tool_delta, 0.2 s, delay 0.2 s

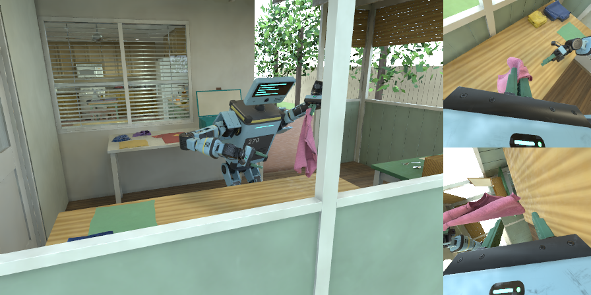R 227 526 1602, 93 35 9, -35 94 -2, 60. L 499 261 1656, -43 67 -61, -82 0 58, 3. Base. Camera 1547, 0 26 96, 100 2 0

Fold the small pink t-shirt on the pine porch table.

R500500497501500500500 L502500499500500500497 B500500500
